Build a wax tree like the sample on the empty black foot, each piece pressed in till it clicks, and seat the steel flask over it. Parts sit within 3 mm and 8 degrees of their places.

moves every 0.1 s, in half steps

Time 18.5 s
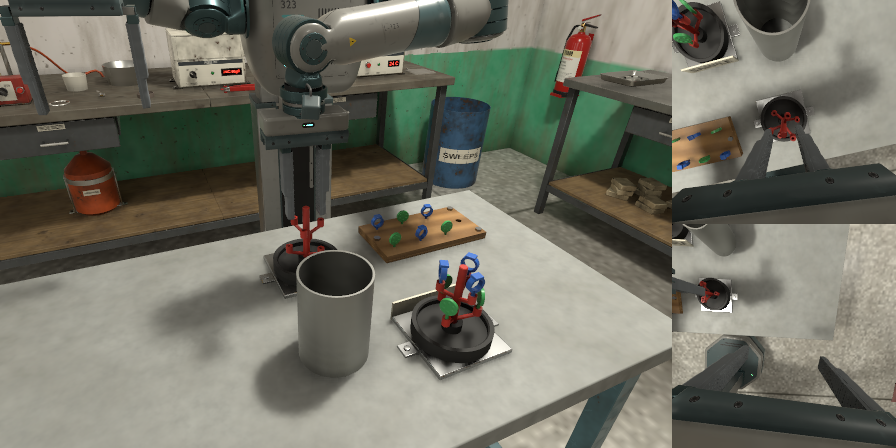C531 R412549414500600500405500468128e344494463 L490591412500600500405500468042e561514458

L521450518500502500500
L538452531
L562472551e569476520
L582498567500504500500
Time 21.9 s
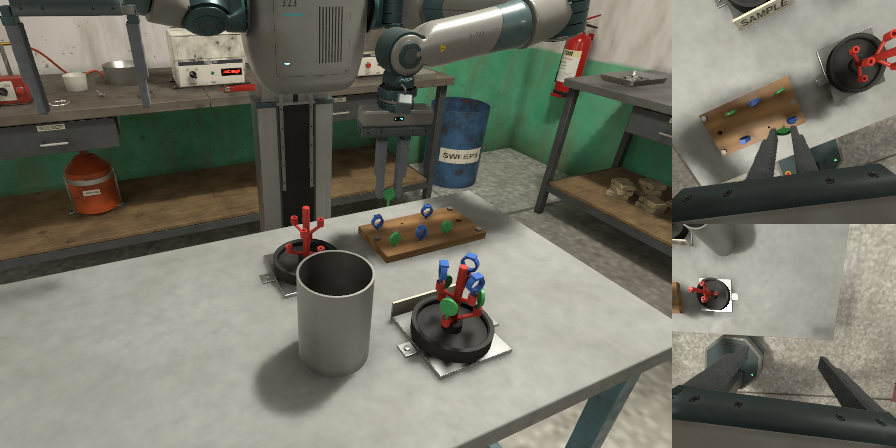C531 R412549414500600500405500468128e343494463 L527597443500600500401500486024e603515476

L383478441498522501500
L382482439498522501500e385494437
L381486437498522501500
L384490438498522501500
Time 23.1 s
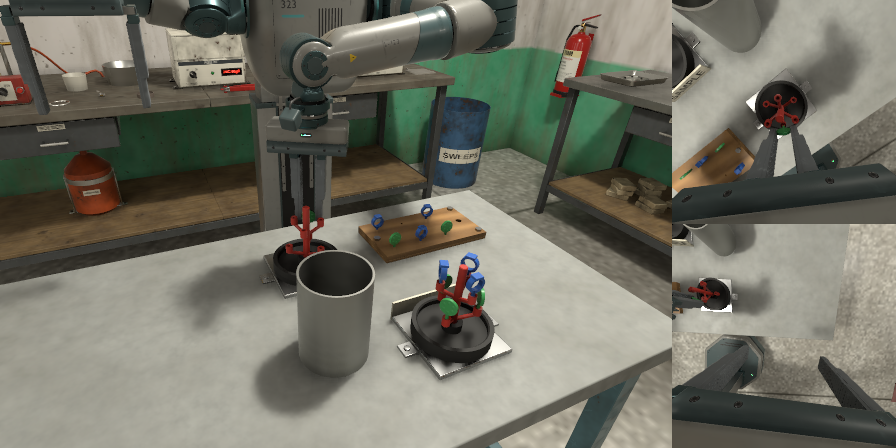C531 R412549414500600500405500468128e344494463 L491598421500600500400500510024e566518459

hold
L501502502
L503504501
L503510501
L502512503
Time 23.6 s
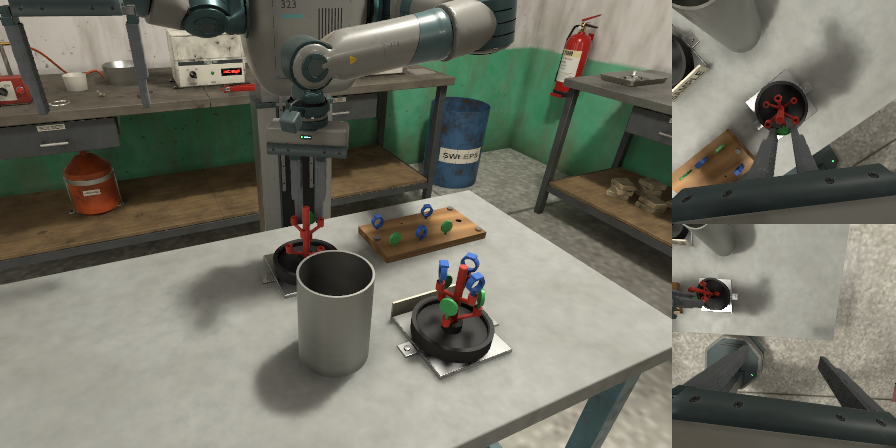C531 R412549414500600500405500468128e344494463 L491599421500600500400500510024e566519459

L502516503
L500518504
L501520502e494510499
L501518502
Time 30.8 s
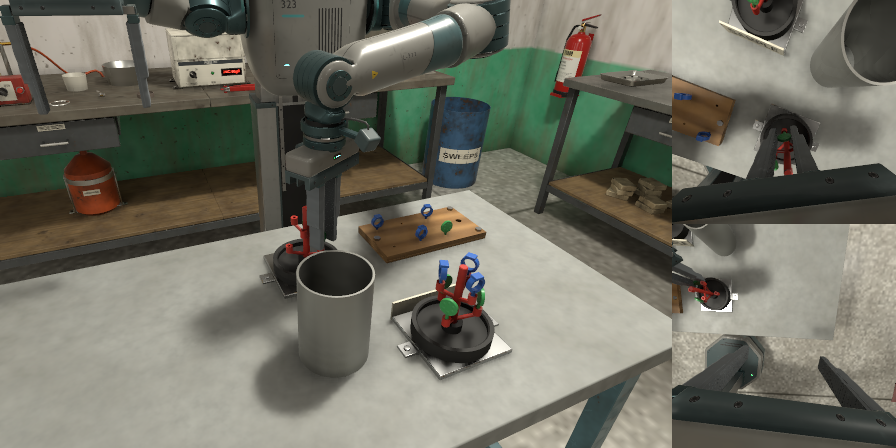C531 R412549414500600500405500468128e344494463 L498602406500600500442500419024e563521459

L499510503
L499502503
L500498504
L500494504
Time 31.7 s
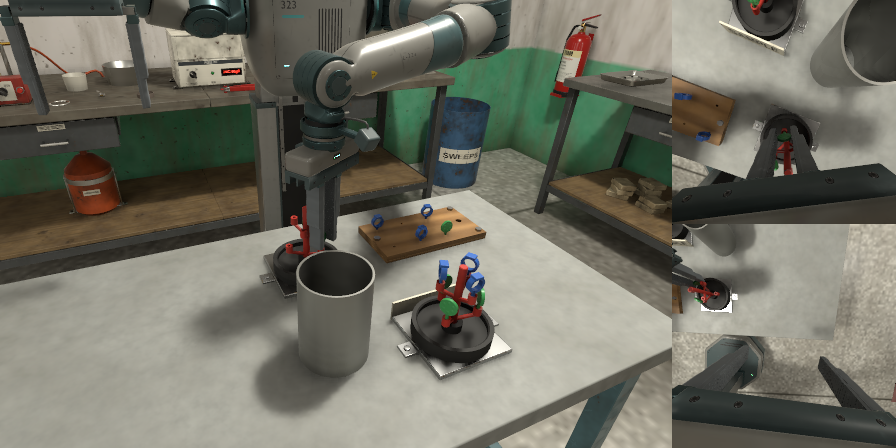C531 R412549414500600500405500468128e344495463 L498602406500600500442500419024e564520459

hold
hold
hold
L509492499
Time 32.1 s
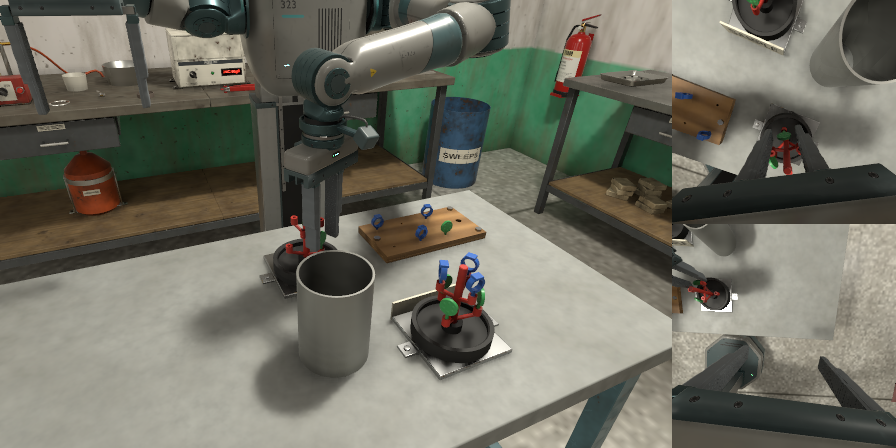C531 R412549414500600500405500468128e344494463 L497601406500600500442500419041e563520458

L518478496500502500500
L539468502500506500500
L563470518500514500500
L587482538500520500500e588488528
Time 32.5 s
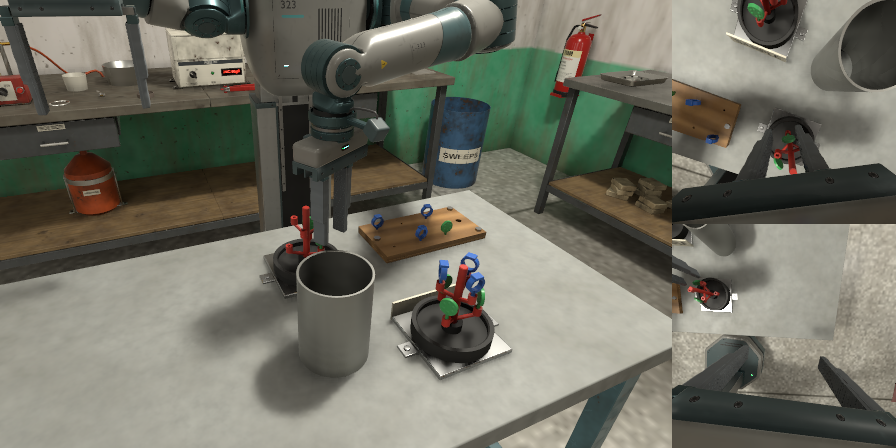C531 R412549414500600500405500468128e344494463 L502598406500600500439500421041e568518460

L608496556500526500500e609488538
L615506567500530500500
L618514575500530500500
L619516577501530502500
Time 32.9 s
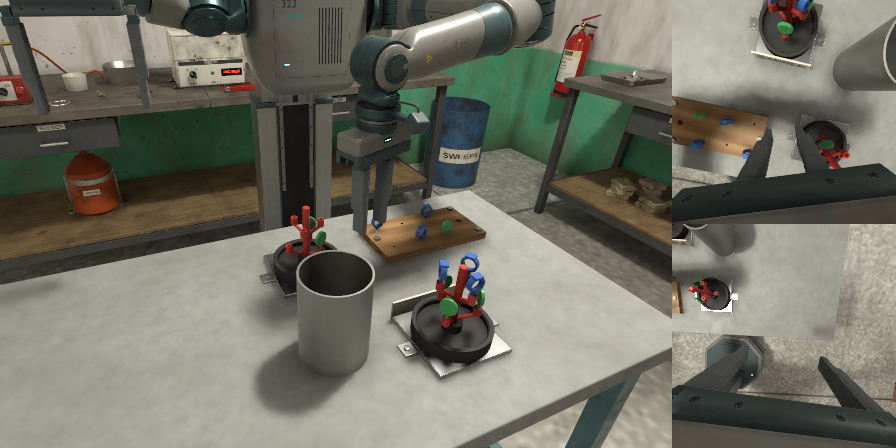C531 R412549414500600500405500468128e344494463 L520598415500600499428500431041e587516467

L620516579503530501500
L620516579502532499500e608506572
L620516579502532499500e601500576
L616520576502530499500
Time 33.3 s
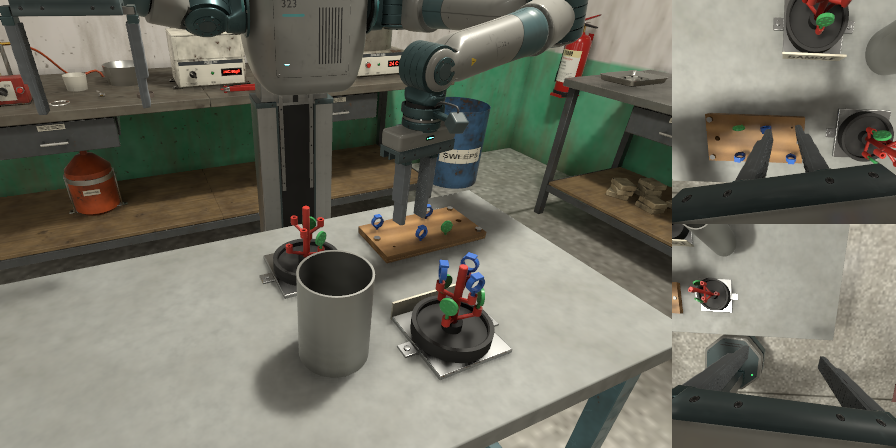C531 R412549414500600500405500468128e344494463 L540601427500600499416500445041e606517478

L612524574502528499500
L597534565500526500500
L573546549500520500500
L543552532500514500500
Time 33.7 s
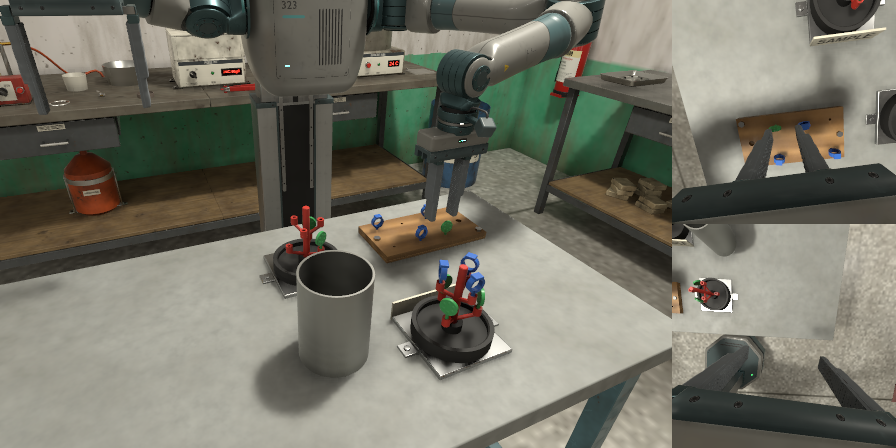C531 R412549414500600500405500468128e344495463 L556606438500600499409500458041e620520491

L521548515
L507536507
hold
hold
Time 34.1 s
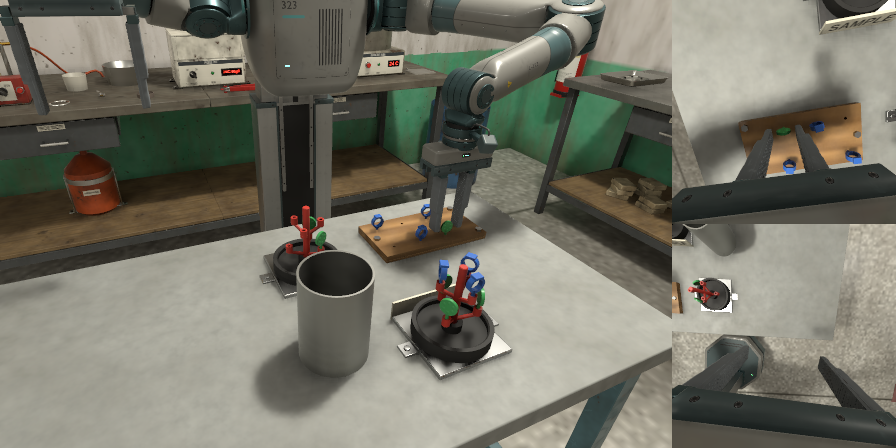C531 R412549414500600500405500468128e344495463 L558613439500600500408500461041e621524493

hold
L502500503
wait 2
L501498502
L501498502500500500460
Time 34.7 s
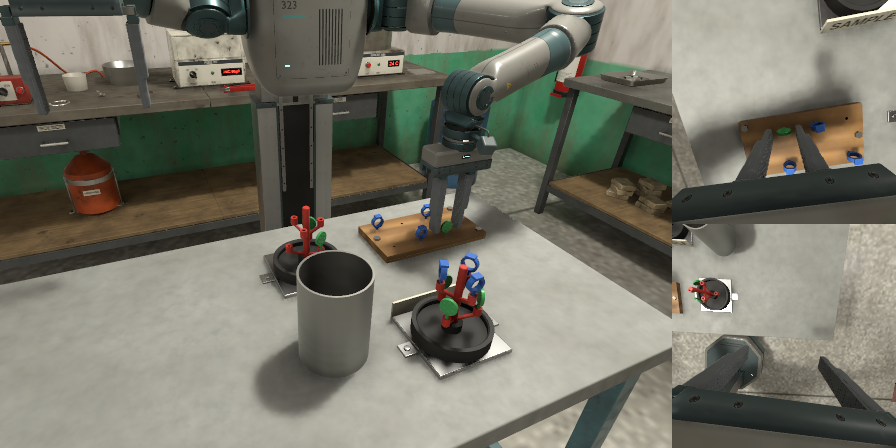C531 R412549414500600500405500468128e344495463 L559614439500600500408500461041e621524493

hold
hold
hold
L499488503
L501470502e499480498
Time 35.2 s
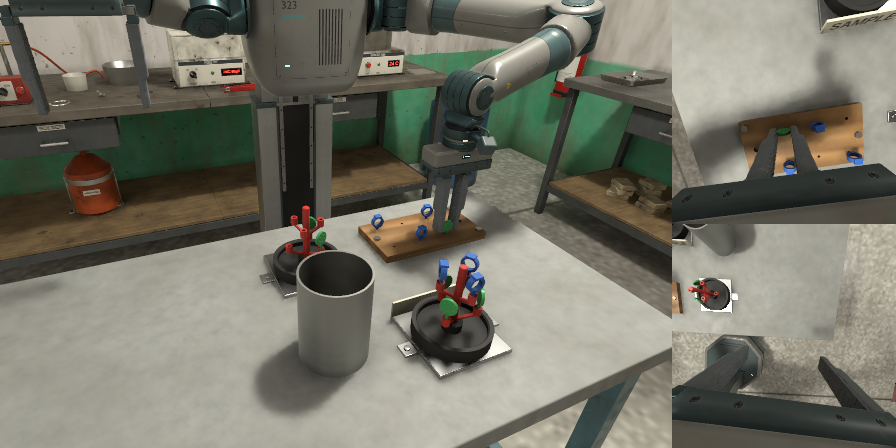C531 R412549414500600500405500468128e344495463 L559613439500600500408500461024e621524493

L492450498500494500500e495470492
L476434491500482500500e484462482
L453432482501470502500e470464467
L431438472500460500500e448468447
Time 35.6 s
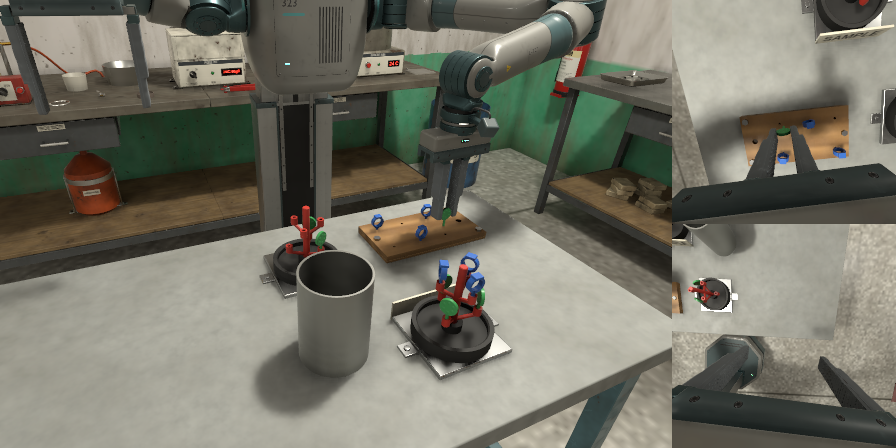C531 R412549414500600500405500468128e343494463 L555604438500600500411500454024e620518491

L414448464500456500500e435472437
L404456463500452500500
L399456459500452500500
L397460460500450500500
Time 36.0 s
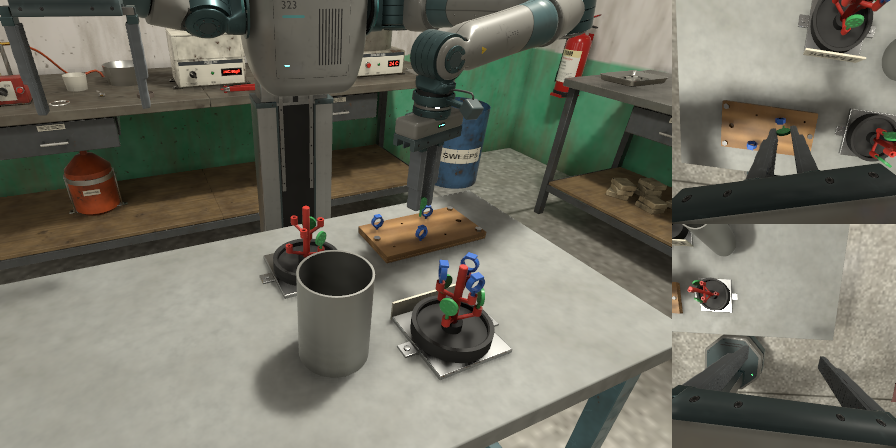C531 R412549414500600500405500468128e344495463 L540597432500600500426500432024e608514480

L399462459498450501500
L399462459498450501500
L399462459498452501500e410482446
L397462460498452501500e403480447
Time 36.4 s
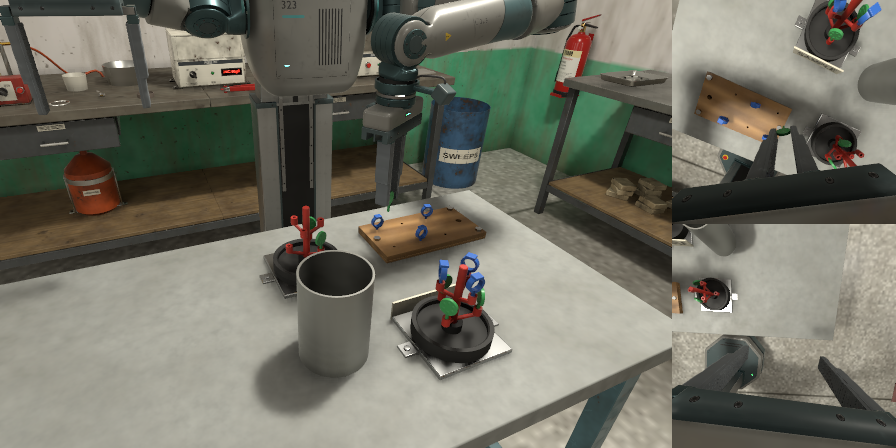C531 R412549414500600500405500468128e344495463 L524591425500600500448501414024e594511471

L399462459498452501500e402476453
L397462460498450501500
L399460459498450501500
L397460460498450501500
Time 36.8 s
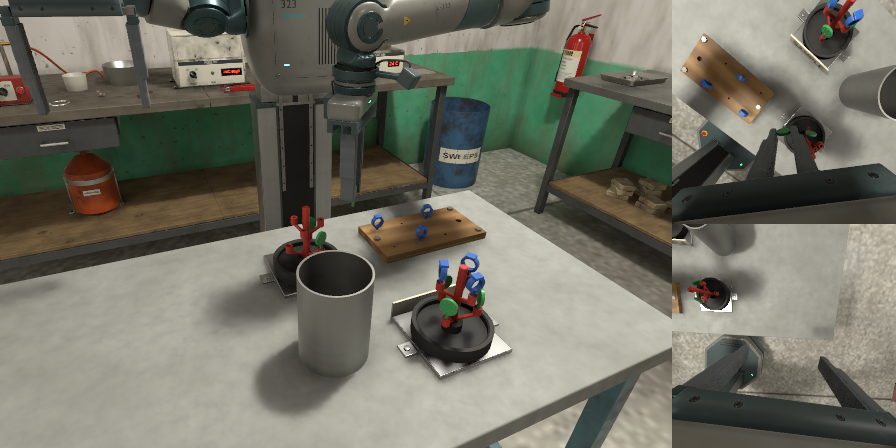C531 R412549414500600500405500468128e344494463 L507585418500600500474501403024e578507464

L399462459498452501500
L399464459498452501500
L400474461498452501500e383490474
L404490463498454501500
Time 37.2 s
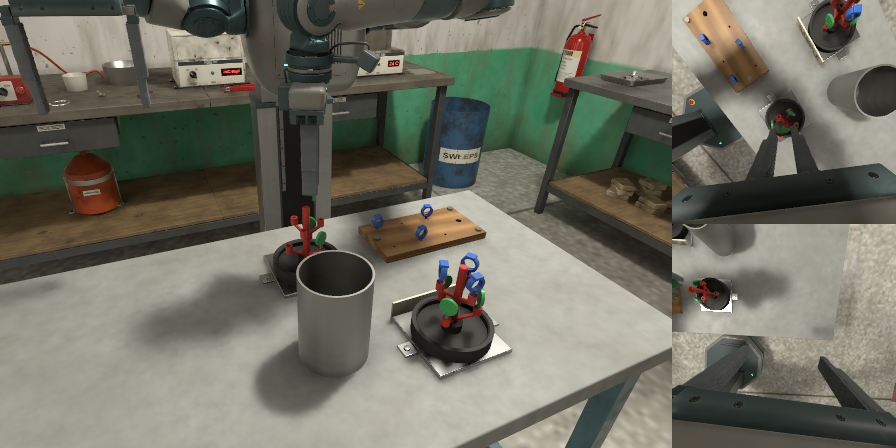C531 R412549414500600500405500468128e344494463 L490579411500600501501501400024e560505459

L423518470498456501500
L448550481498458501500
L476570491498460501500
L496572500498466501500
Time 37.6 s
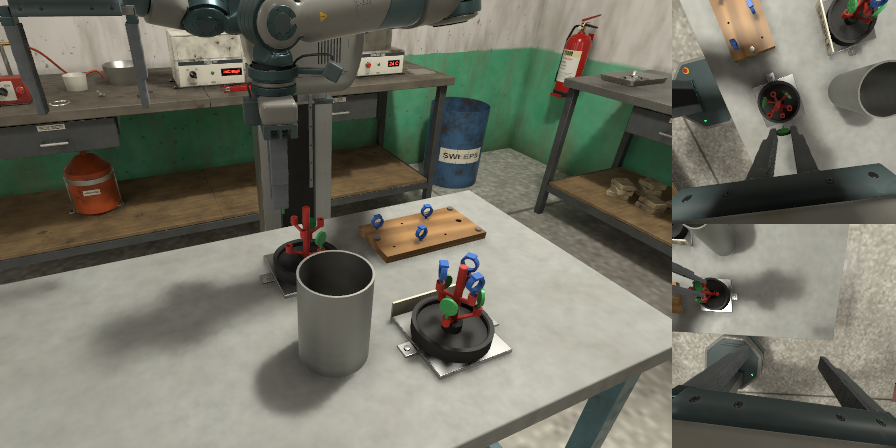C531 R412549414500600500405500468128e344494463 L479585407500600501526501403024e548509457

L505568508498470501500e492506498
L511558510500476500500e485472502
L512548509500484500500e482466502
L513534506e487478501
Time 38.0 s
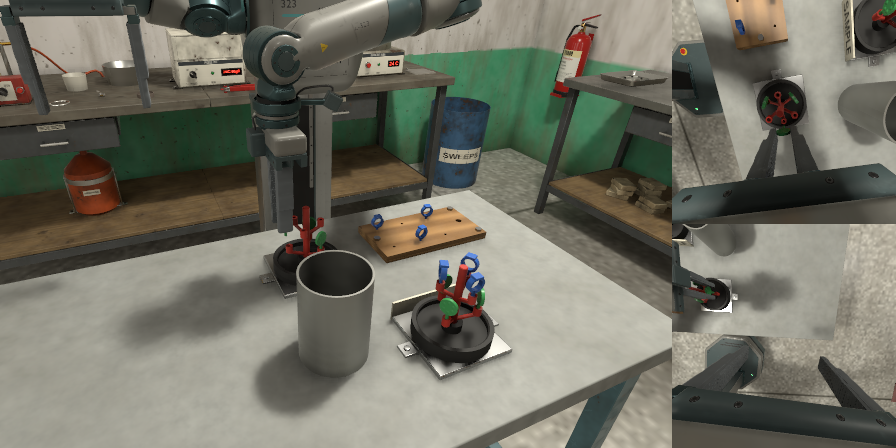C531 R412549414500600500405500468128e344494463 L480596407500600500540500408024e547507457

Le493494500
L507508503
hold
hold
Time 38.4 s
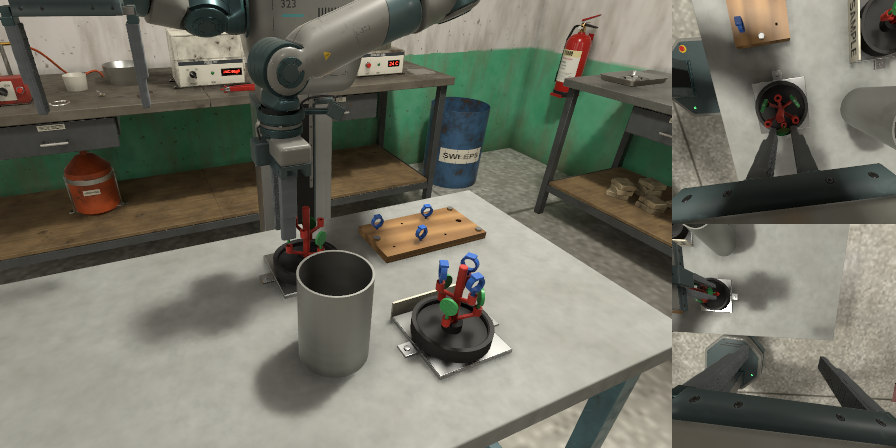C531 R412549414500600500405500468128e344494463 L481598408500600500541501409024e547506457

hold
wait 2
L501498506
hold
hold
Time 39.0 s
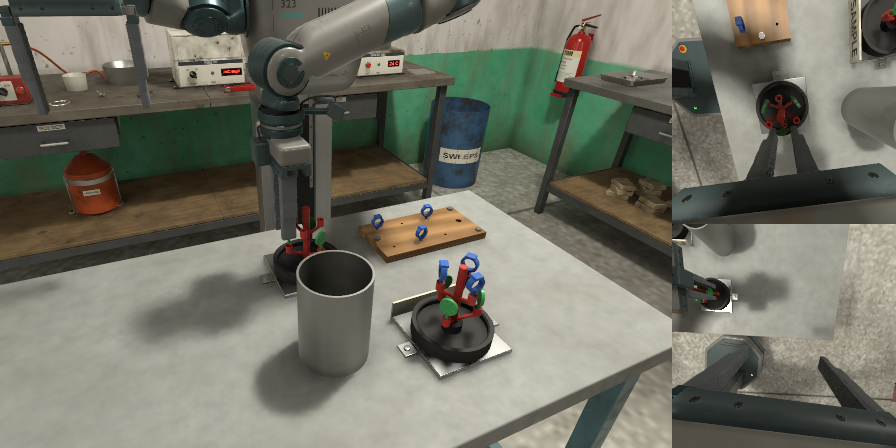C531 R412549414500600500405500468128e344494463 L481598408500600500541501409024e547506457

hold
L501500502
L501504502
L501508502
L501512502
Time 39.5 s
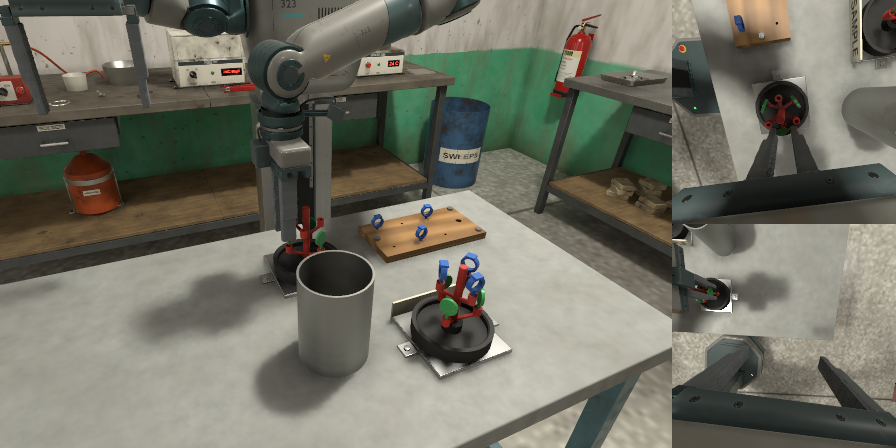C531 R412549414500600500405500468128e344494463 L481599408500600501541501409024e547506457

L501516502
L502518503e489510497
L500522504
L500520504
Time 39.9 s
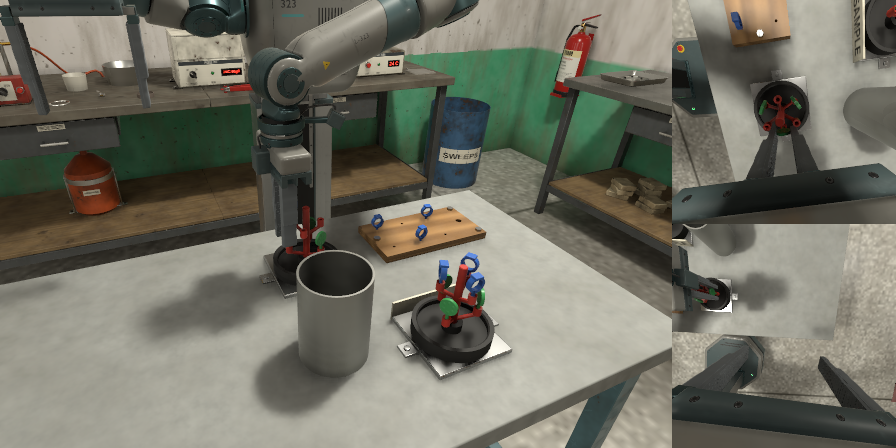C531 R412549414500600500405500468128e344494463 L482602408500600500541500409024e546507457

hold
L500516504500500500500
L500508504
L500502504
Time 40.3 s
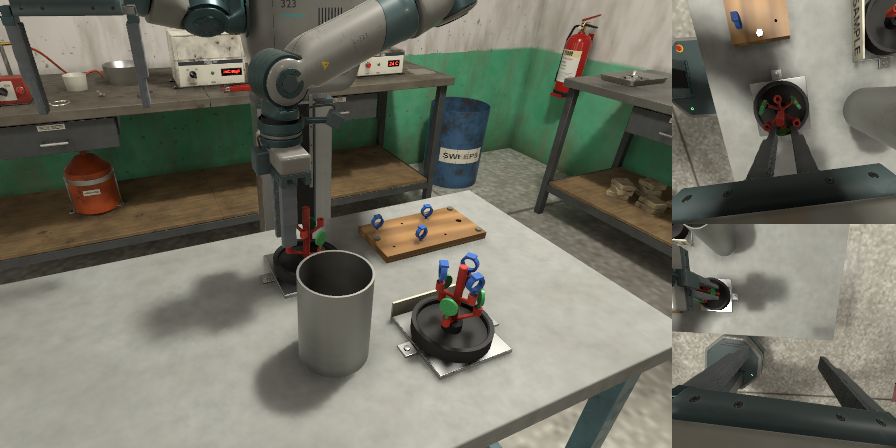C531 R412549414500600500405500468128e344494463 L482602408500600500541500409024e546507457

L500496504
L500492504
hold
hold
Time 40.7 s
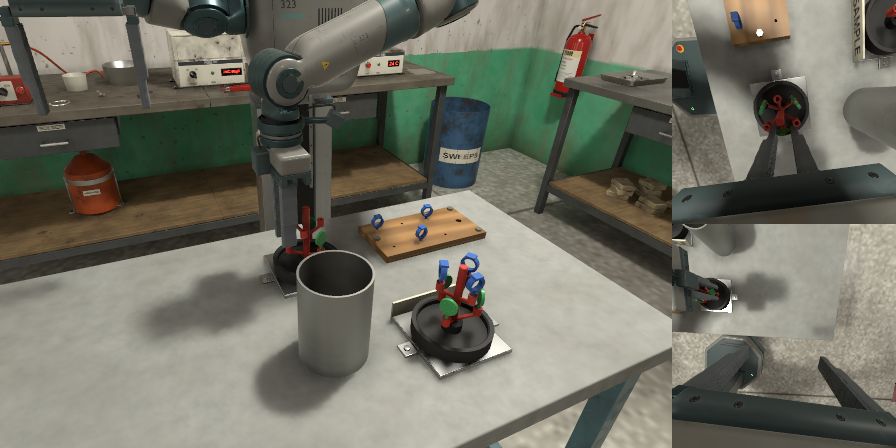C531 R412549414500600500405500468128e344494463 L482602408500600500541500409024e546507457

L500492504500500500517
hold
hold
hold
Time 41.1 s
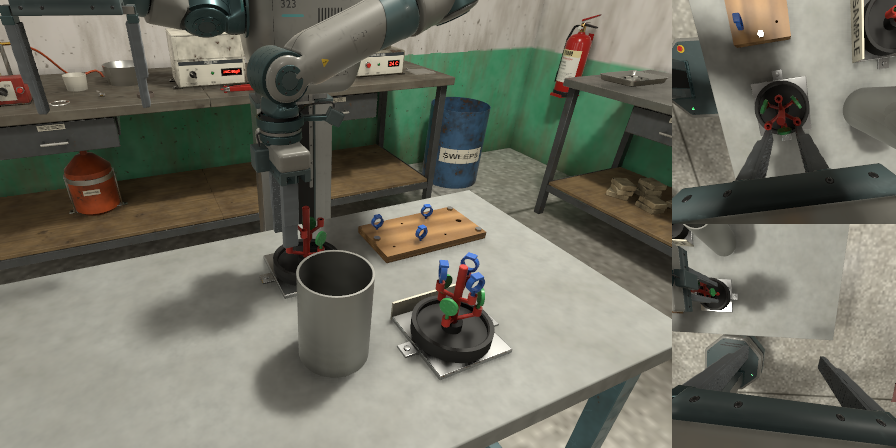C531 R412549414500600500405500468128e344494463 L481601408500600500541500409041e546507457

L501496502
L497480499500504500500
L496458500500510500500
L508432505498522501500
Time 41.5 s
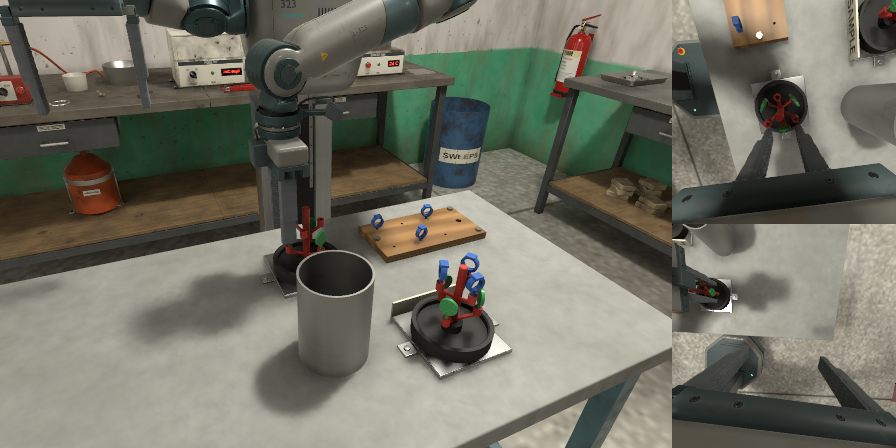C531 R412549414500600500405500468128e344494463 L481598408500600500538500407041e546506457

L527416514500536500500
L553416521500544500500e559452515
L571426531500550500500e573452518
L586440536500550500500e588460523
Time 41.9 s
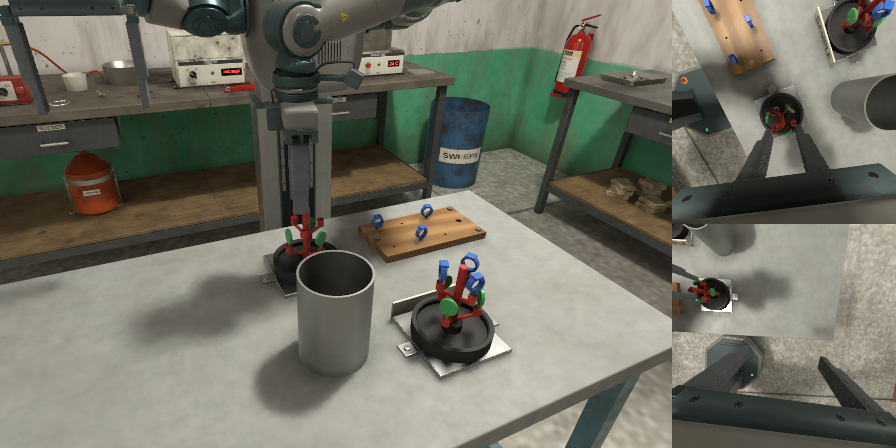C531 R412549414500600500405500468128e344494463 L489585411500600499514499401041e554498459

L594452541501552502500e594468526
L599466542503552501500
L602478543502552499500
L603494544502550499500
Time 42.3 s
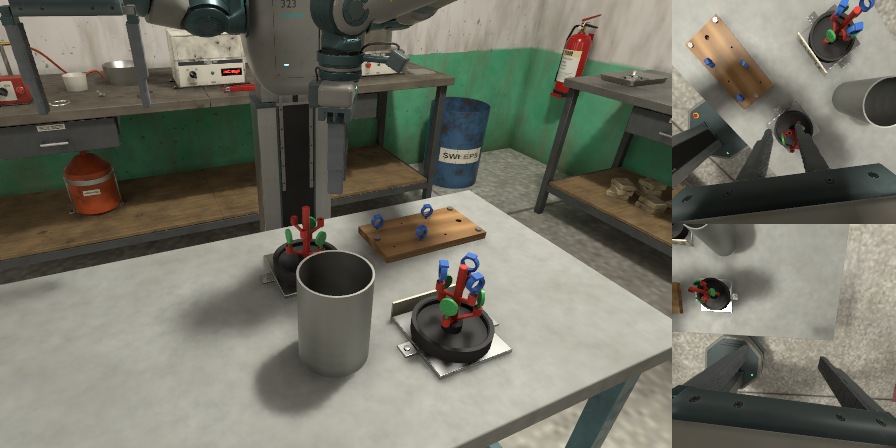C531 R412549414500600500405500468128e344494463 L505580417500600500485500401041e571493464

L600510544500550500500
L598526545502550499500
L596540541502552499500e585526534
L591550540502552499500
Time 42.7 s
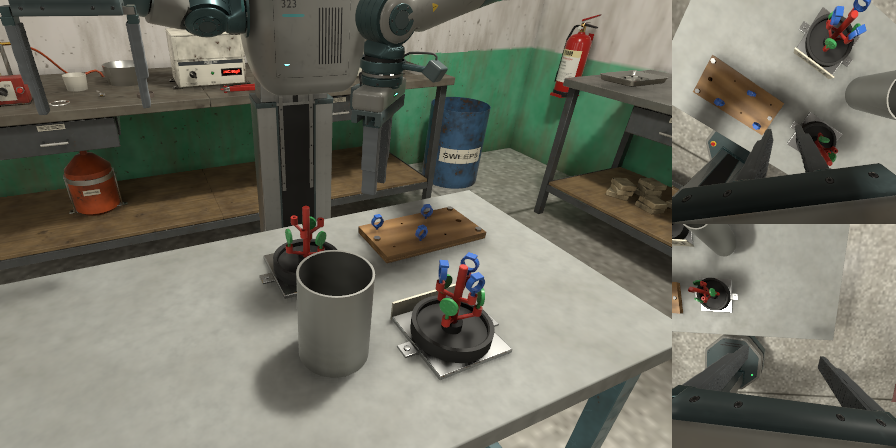C531 R412549414500600500405500468128e344494463 L521584423500600500457500410041e587495470

L586560536500552500500
L582566536500550500500
L582568536500550500500
L579570536500550500500
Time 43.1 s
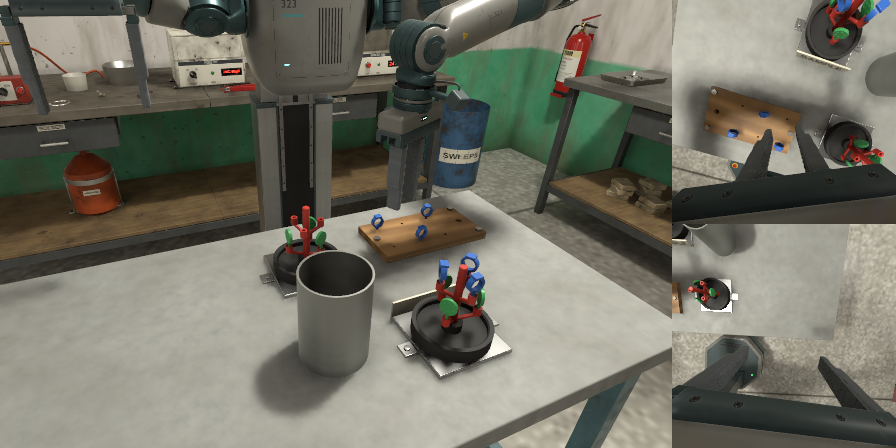C531 R412549414500600500405500468128e344494463 L534595428500600500433500426041e600502476

L575574533500550500500e551546529
L562578527502546499500
L546578521502538499500
L527570514500524500500
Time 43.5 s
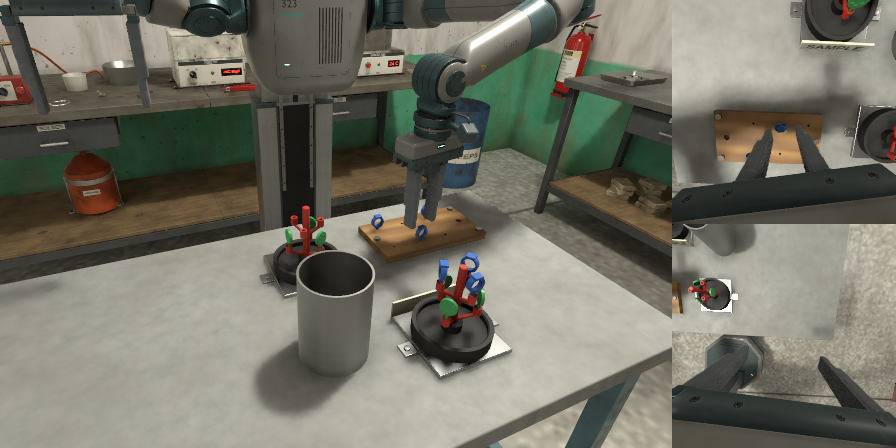C531 R412549414500600500405500468128e344494463 L544608432500600501417500445041e607509480

L513554506
L505532504
hold
hold
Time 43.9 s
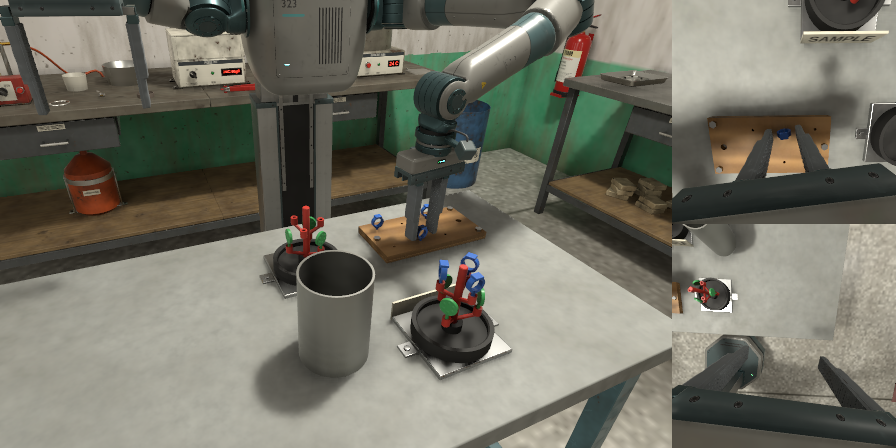C531 R412549414500600500405500468128e344494463 L545613432500600500415500447041e608514480

hold
hold
L501500502500500500460
hold
L502498503
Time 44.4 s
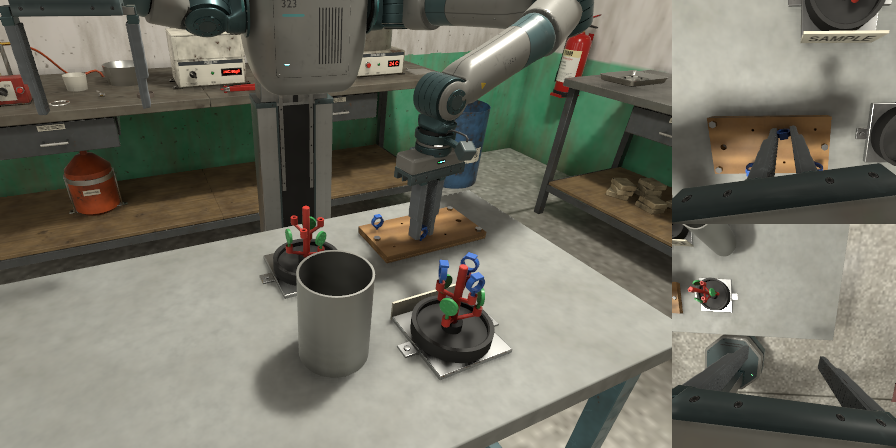C531 R412549414500600500405500468128e344494463 L545614432500600500415500447023e608514480

hold
L500488504
L501470502
L493450500500498500500
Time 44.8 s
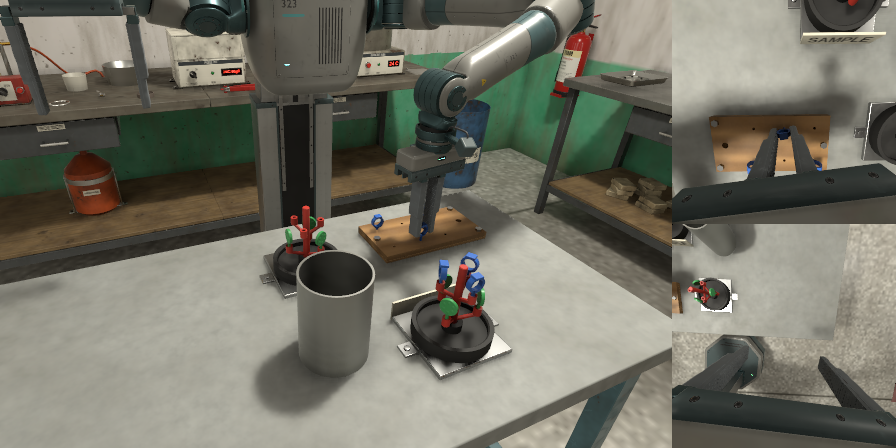C531 R412549414500600500405500468128e344494463 L545611433500600500415500447023e608513481

L476434496500494500500e482460490
L449430487500488500500e461456475
L418434478500484500500
L395442471500480500500
